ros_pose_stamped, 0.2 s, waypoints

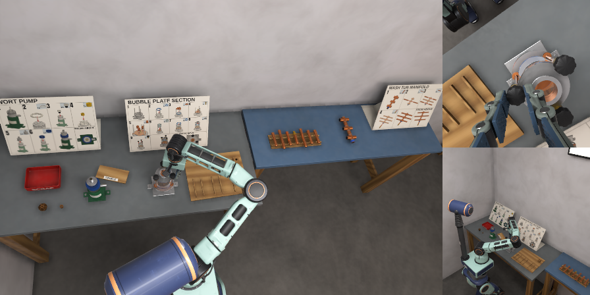R 462 7 187, 0 0 -100, 33 94 0, 25. Base. Camera -142 161 1598, 44 -25 -86, -20 -96 18
pose: {position: {x: 0.4622, y: 0.0074, z: 0.1872}, orientation: {x: -0.169, y: -0.986, z: -0.002, w: 0.001}}
gripper: {position: 0.0252}
base: {forward: 0.0000, left: 0.0000, turn_left: 0.000}

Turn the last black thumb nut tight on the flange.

pose: {position: {x: 0.4622, y: 0.0080, z: 0.1854}, orientation: {x: -0.399, y: -0.917, z: -0.002, w: 0.000}}
gripper: {position: 0.0156}
base: {forward: 0.0002, left: -0.0003, turn_left: 0.001}
